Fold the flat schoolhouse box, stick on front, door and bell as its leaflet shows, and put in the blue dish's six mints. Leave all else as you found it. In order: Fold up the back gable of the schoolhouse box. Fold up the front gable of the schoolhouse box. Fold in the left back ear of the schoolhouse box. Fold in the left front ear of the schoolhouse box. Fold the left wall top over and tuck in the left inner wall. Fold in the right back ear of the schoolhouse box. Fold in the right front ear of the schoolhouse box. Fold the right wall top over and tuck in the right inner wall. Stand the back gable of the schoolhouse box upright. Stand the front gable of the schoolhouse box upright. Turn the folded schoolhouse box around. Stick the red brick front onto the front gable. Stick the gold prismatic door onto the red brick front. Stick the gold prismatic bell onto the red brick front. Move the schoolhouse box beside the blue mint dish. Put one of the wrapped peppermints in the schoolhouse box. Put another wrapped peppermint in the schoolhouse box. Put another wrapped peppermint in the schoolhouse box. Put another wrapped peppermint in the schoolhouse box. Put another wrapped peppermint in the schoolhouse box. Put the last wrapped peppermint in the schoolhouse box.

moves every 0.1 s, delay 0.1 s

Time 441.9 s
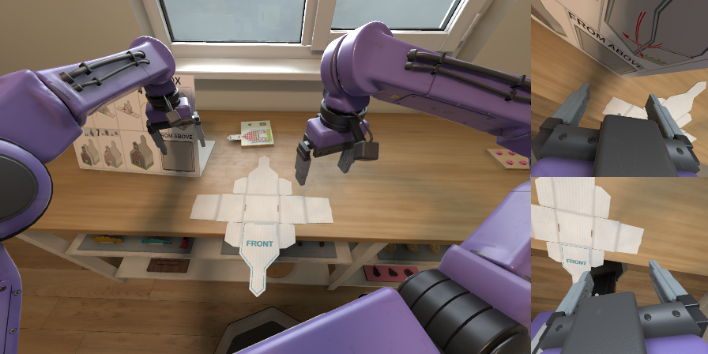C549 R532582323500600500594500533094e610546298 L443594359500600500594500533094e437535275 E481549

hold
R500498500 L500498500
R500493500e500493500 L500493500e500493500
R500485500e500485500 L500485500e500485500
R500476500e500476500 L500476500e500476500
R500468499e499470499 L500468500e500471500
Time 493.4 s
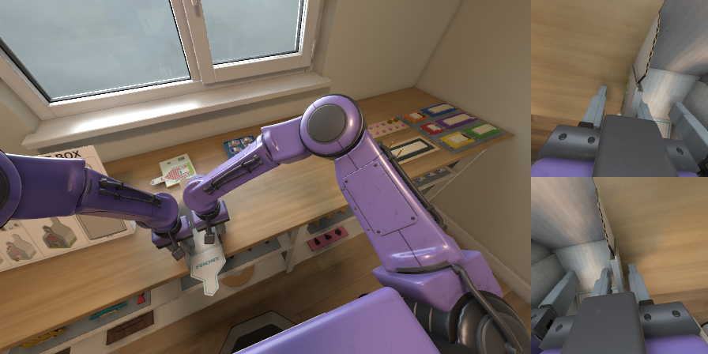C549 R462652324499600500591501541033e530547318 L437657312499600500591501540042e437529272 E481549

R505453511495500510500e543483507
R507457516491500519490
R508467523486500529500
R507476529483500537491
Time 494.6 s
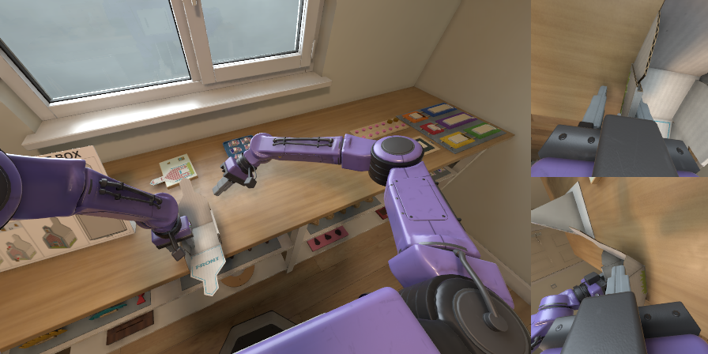C549 R456635353422556471552583520000e567584329 L437657312499600500591501540041e437529271 E481549

R447520523495508513500
R445518506497505508500
R449511488499502504500e460517495
R458504477500499502500e473509496
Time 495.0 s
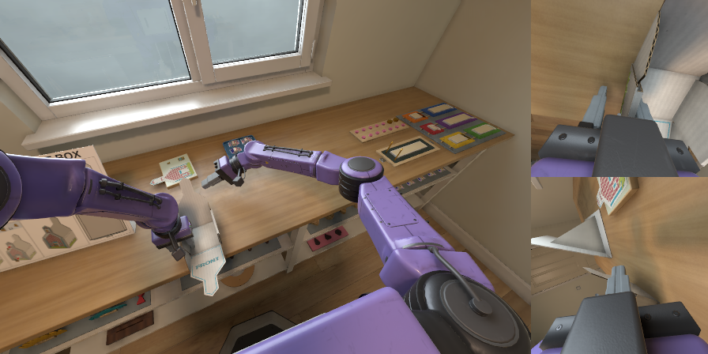C549 R441640361413543474541590512000e552594328 L437657312499600500591501540041e437529271 E481549

R473494467500496501500e492500499
R486488461500494500500e505493502
R497486457500493500500
R502489452500492500500
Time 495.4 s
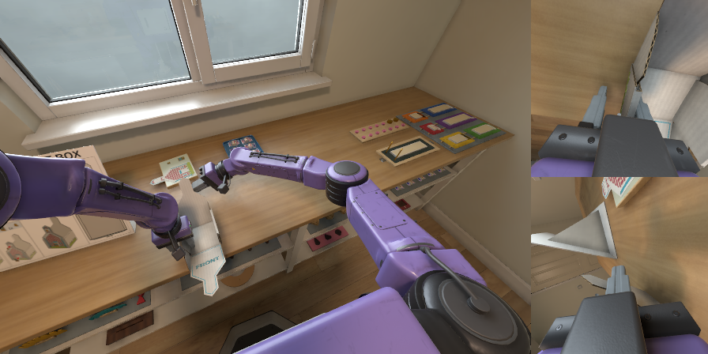C549 R433638352414542472540591513000e552592328 L437657312499600500591501541041e437529271 E481549

R504494453499492499500
R506499456499492499500
R506503461
R506499472500496500500
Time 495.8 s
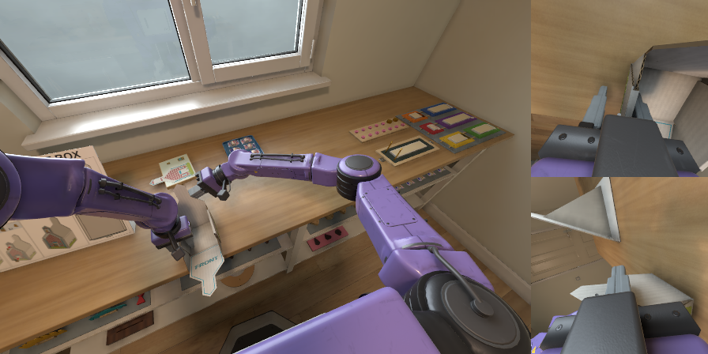C549 R435635339416542465539591516000e557590329 L437657312499600500591501541041e437529271 E481549

R508500476500496500500
R507502478
R509497496
R514493508 L498506500
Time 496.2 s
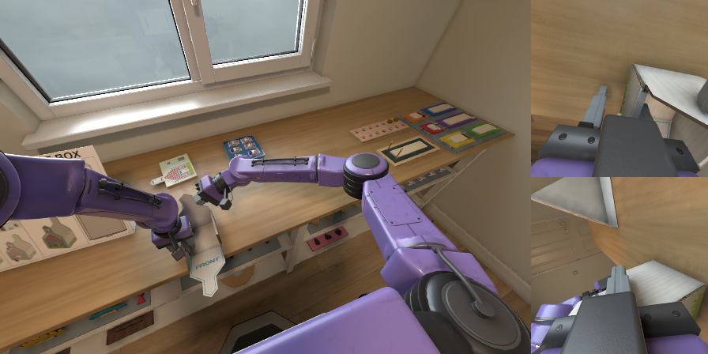C549 R438634332417542462538591517000e561589330 L437657312499600500592500540042e437529272 E481549

R525488518 L497500500
R536485522 L497492500499499501493
R547483519e541492495 L500481501
R556483510e550491491 L504471503500499500488
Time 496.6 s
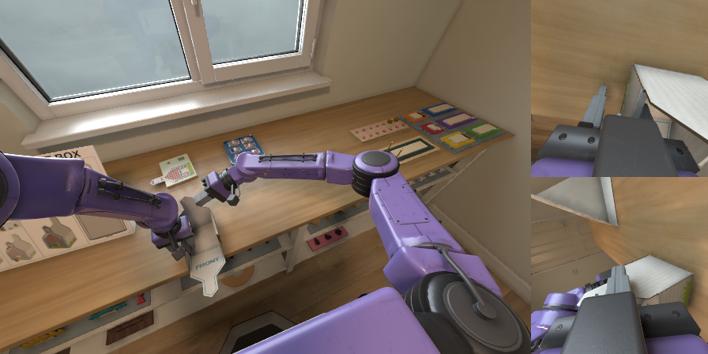C549 R446631336417542462538591517000e569586328 L437656312499600499591501540035e438528270 E481549

R558488491e554492487 L508466503
R555495472e555493483 L509469503
R547503454e554497479 L506479503
R541509441 L503489502500500499485
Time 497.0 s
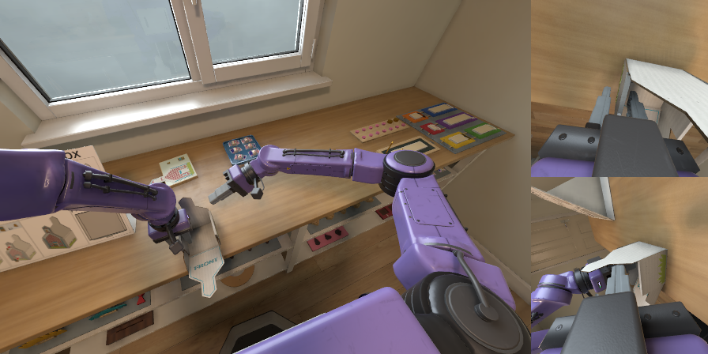C549 R463627334417542463538591517000e586584324 L439647313499600500591501541030e439522265 E481549

R538512433
R536515429 L500499500500500500485
R532520429
R527526430
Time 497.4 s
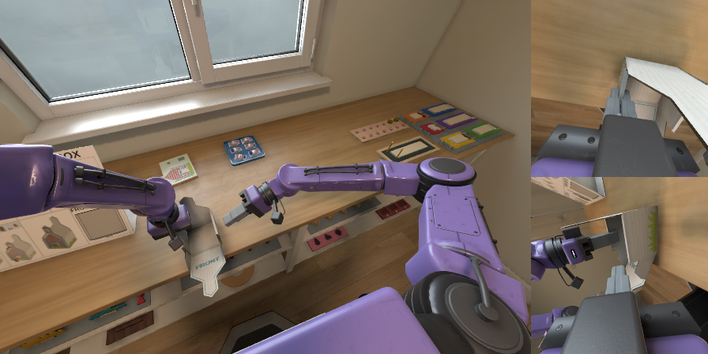C549 R475631314417542463538591517000e600583316 L439645313500600500591500541006e439522264 E481549

R520533432 L500500500
R513537434e508515491
R500537440e491516504 L500501500
R486533448e475514517 L500503500
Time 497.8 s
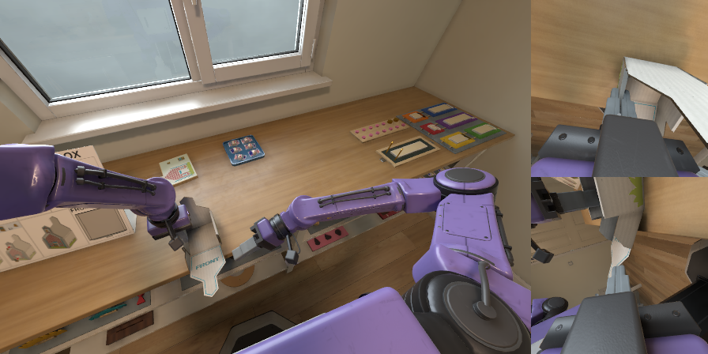C549 R481641294417542463538591517000e604587313 L439645313500600500591501541006e439522264 E481549

R470524460e452508530 L500504500
R459514472e440499536 L500505500
R457499488e442487533
R462486502e455481524
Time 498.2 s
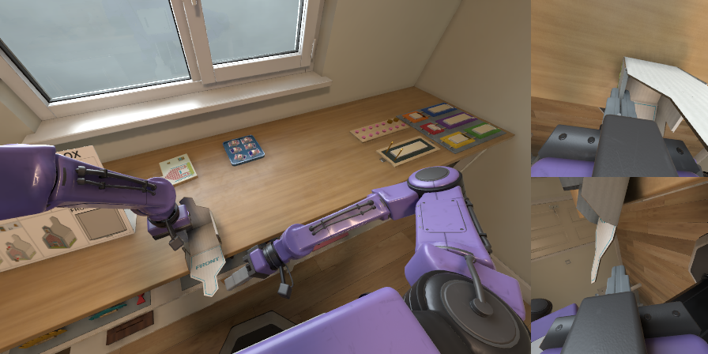C549 R473648281417541462538591517000e589588323 L439645313499600499591501541006e439522264 E481549

R469475517e472479514
R474470527e484480508
R475471535e490489504
R473476540e490495504
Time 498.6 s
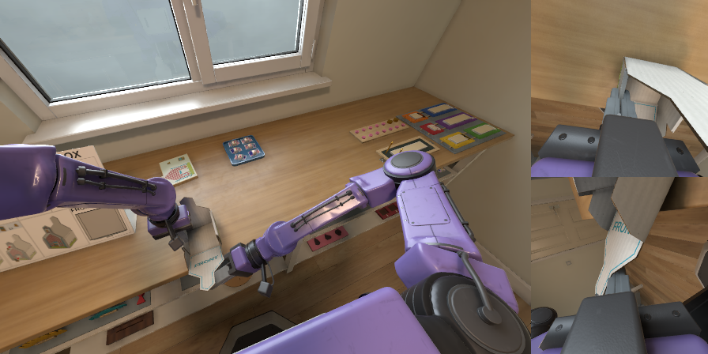C549 R463641285417542462538591517000e582582326 L439645313499600500592501540006e438522265 E481549

R472483541e488504503
R472489541e486507504
R474495537
R477500531
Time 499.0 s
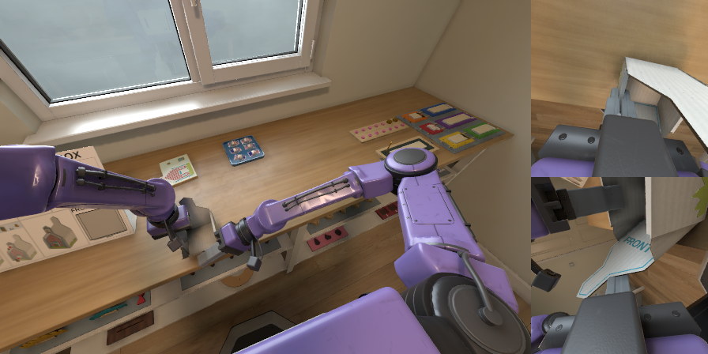C549 R457634297417541462537591518000e580584327 L438645314499600501592501539006e437522265 E481549

R480502524
R484502521
R495500512500499497500
R511493508501500497500
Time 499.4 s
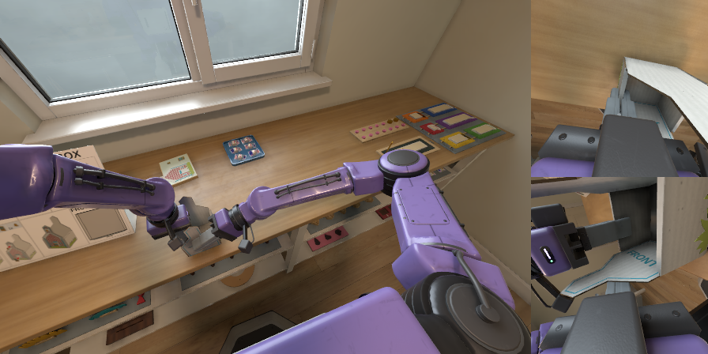C549 R452634304417542462538591517000e577585327 L439645314499600500591501541006e439522264 E481549

R525488507502500495500
R535486508503500494500
R543484514503500492500
R547484519504499491500e537472484
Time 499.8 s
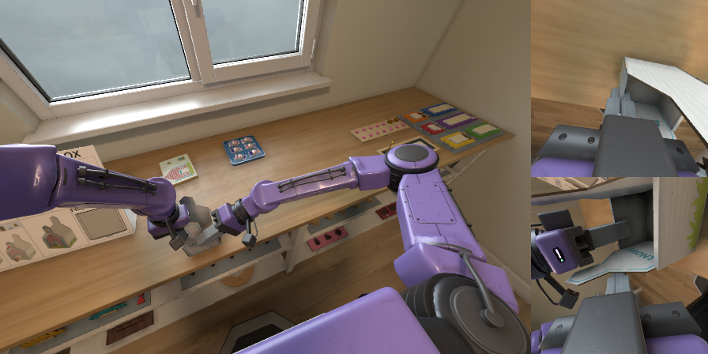C549 R459631306419546463542589519000e584577325 L439645314499600500591501541006e439522264 E481549

R546485522504500490500e536478482
R541487521503499491500e531483483
R529492515502500493500
hold
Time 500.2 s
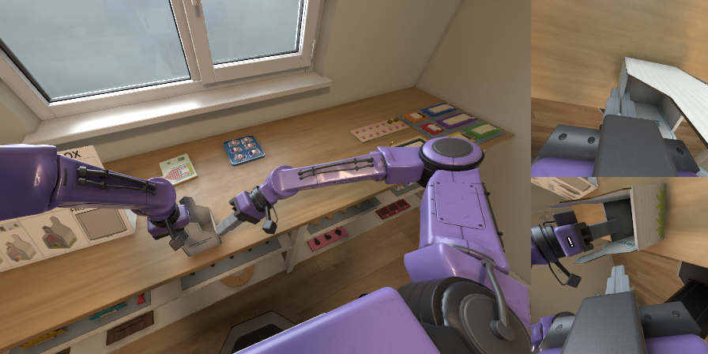C549 R473626313424555466550583523000e595571320 L439645314499600500591501541006e439522264 E481549

hold
R502500502
hold
R500500501
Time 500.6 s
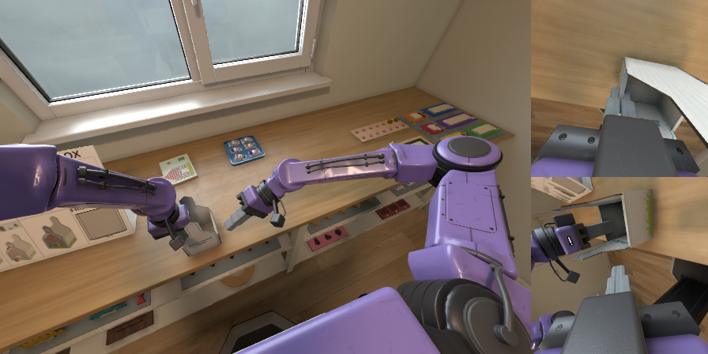C549 R475625314425557466552582523000e596570320 L439645314499600500591501541006e439522264 E481549

hold
hold
R500500500
R501499500
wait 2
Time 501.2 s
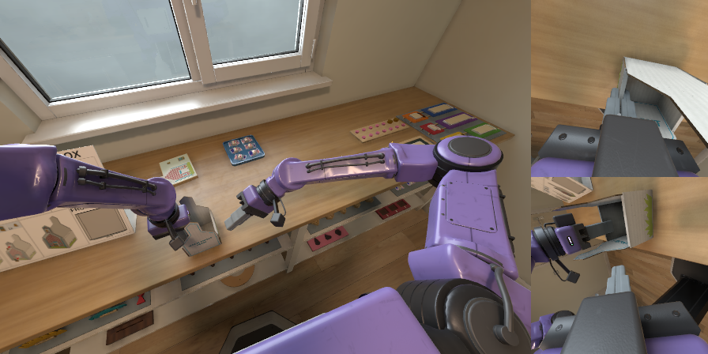C549 R476625314426557466552582523000e596570320 L439645314499600500591501541006e439522264 E481549

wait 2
L500497499
L500489499
L500480499
L500473499
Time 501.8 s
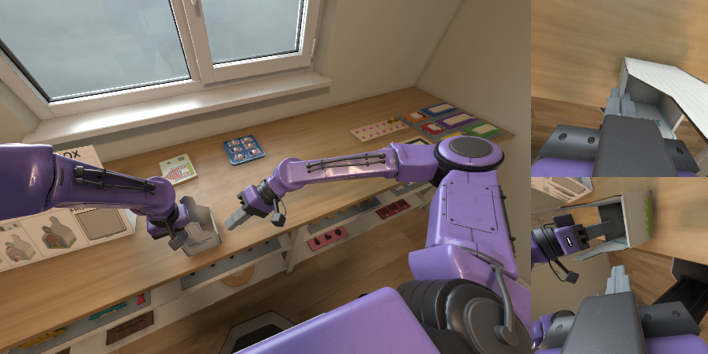C549 R476625314426557466552582523000e596570319 L439643313499600500591501541006e439520262 E481549

R500500499 L500471499
L500474500
L500482501
hold
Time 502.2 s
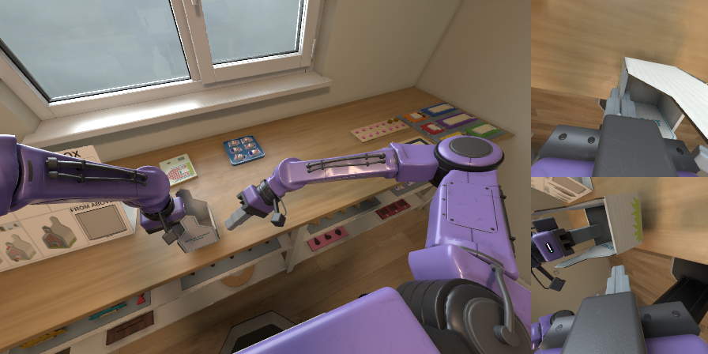C549 R476625314426557466552582523000e596570319 L439634313499600500591501541006e439517258 E481549

hold
L500499500
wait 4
L500499499
hold
hold
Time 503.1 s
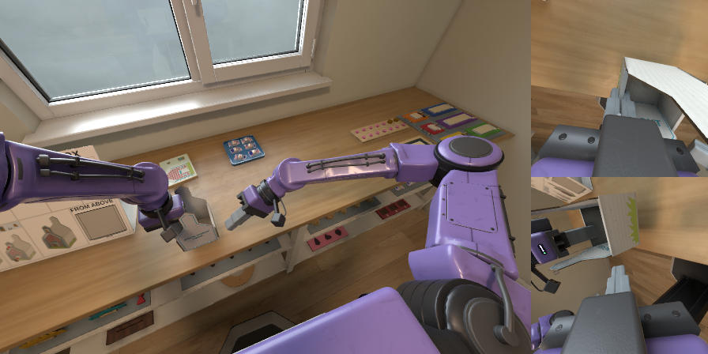C549 R476625314426557466552582523000e596570319 L439633313499600500591501541006e439516257 E481549

hold
hold
B500500502
B501500508
B502500518
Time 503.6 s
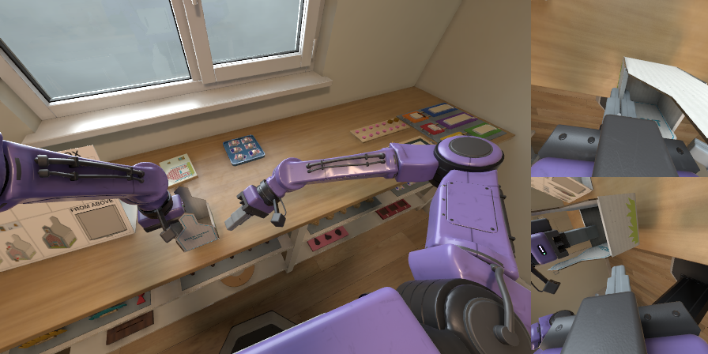C549 R476625314426557466552582523000e596570319 L439633313499600500591501541006e439516257 E481549

B503500528
R498500500 B504500538
L499500499 B505500547
L499500499 B505500555
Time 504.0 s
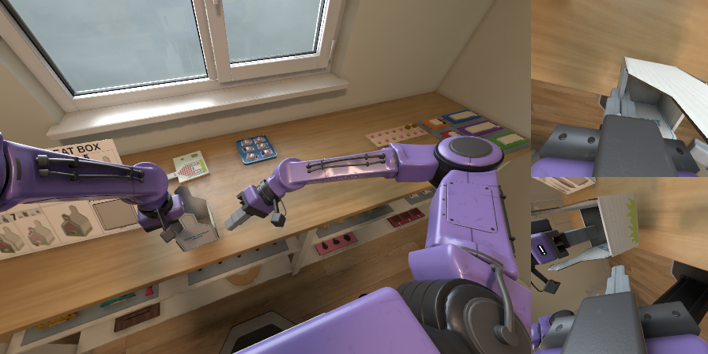C549 R475625314426557466552582523000e596570319 L439633313499600500591501541006e439516257 E481549

B506500562
R499500499500499500500 L499500499 B507500569
L499500499500499499500 B508501576
B508501581
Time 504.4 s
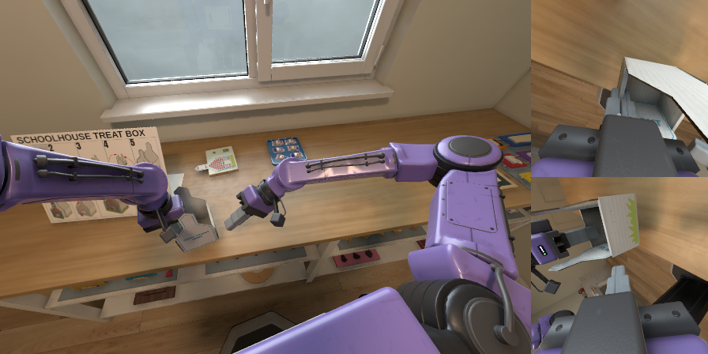C549 R475625314426557465552582523000e595570320 L439633313499600500591501541006e439516257 E481549

B509501584
B509501586
B509501588
B509501589
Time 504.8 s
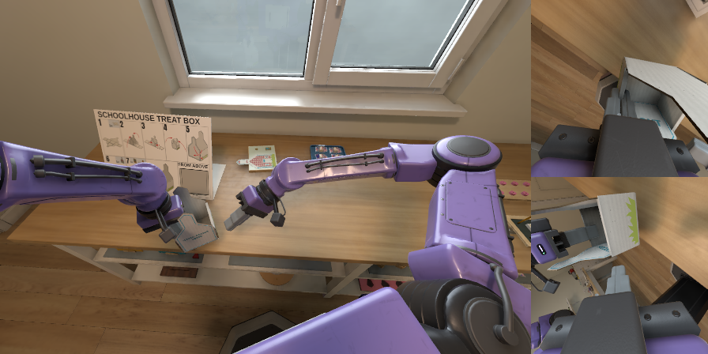C549 R475625314426557465552582524000e595570319 L439633312500600499591500542006e438516256 E481549

B509501589
B509501587
B509501584
B509501580
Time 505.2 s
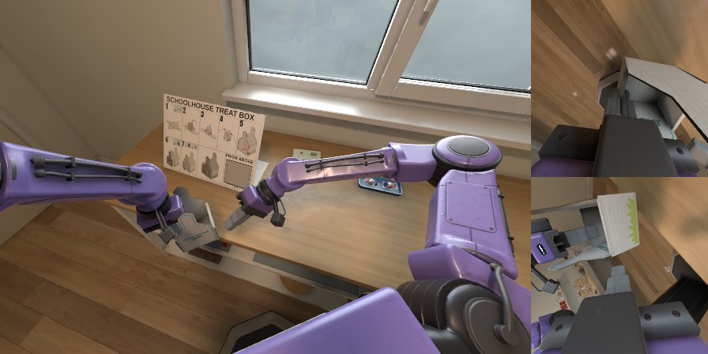C549 R475625314426557465552582524000e595570320 L439633312500600499591500542006e438516256 E481549

B508501575
B507501569
B506500562
B505500554
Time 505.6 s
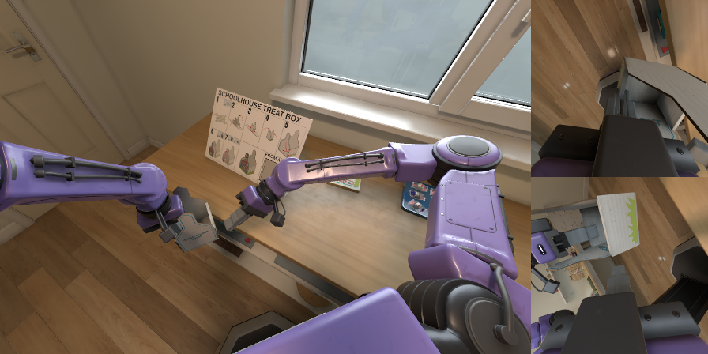C549 R475625314426557465552582524000e596570320 L439633312500600499591500542006e438516256 E481549

R501500500 B505500546
B504500538
L501500501 B503500528
B501500518
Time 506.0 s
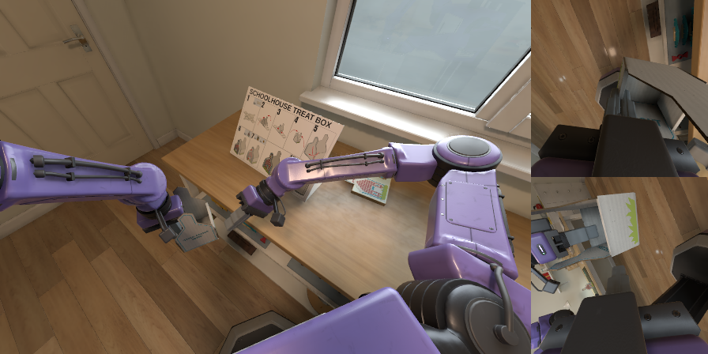C549 R476625314426557465552582524000e596570319 L439633312500600499591500542006e439516256 E481549

B501500508
R502499500 L502499500500501501500
hold
R501500501500501500500
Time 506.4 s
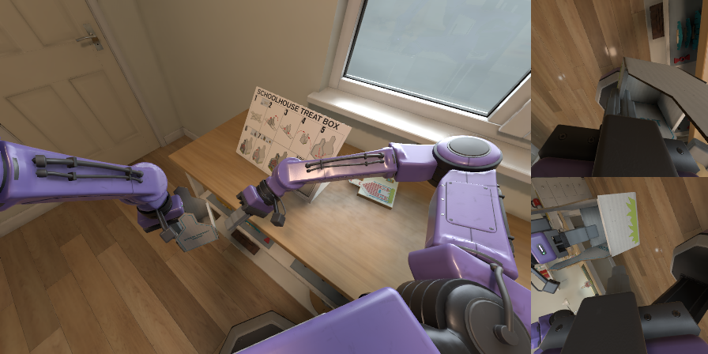C549 R476625314426557465552582524000e596570319 L439633313500600499591501541006e439516257 E481549

R500500500 L500500500
hold
hold
hold
E493500
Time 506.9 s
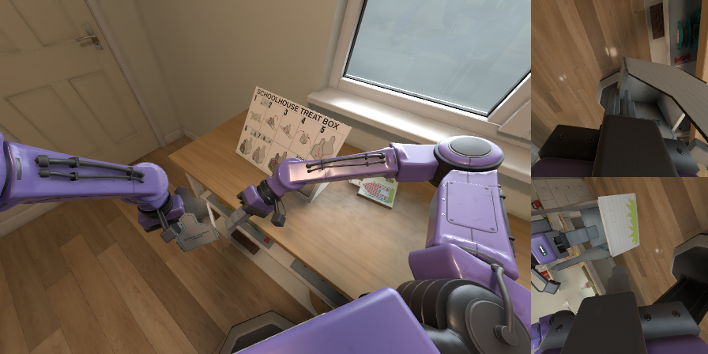C549 R476625314426557466552582523000e596570319 L439633313499600499591501541006e439516257 E481549

E470500
E438500
E408500
E393500
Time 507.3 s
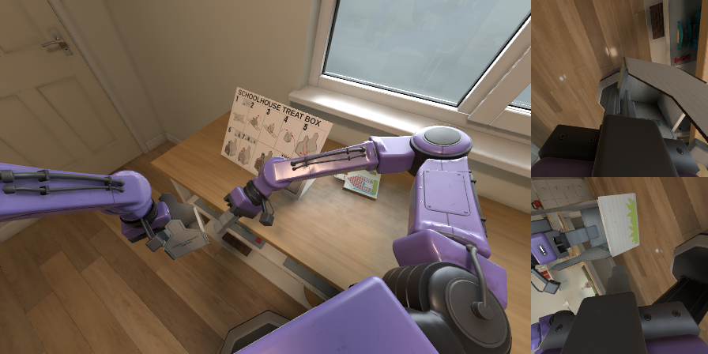C549 R461625308433557453547582532000e578570335 L426633300500600499582501557006e436516245 E470549

E399500
E427500
hold
hold
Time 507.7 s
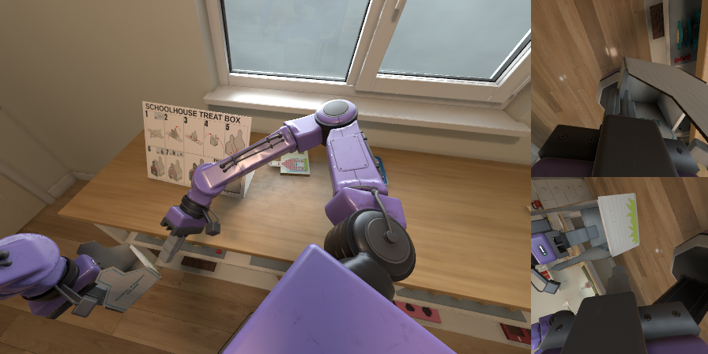C549 R438625289453557433533582547000e538570355 L407633269500600499558501582006e435516221 E450549

hold
hold
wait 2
R507493511
R514487523 L502500501
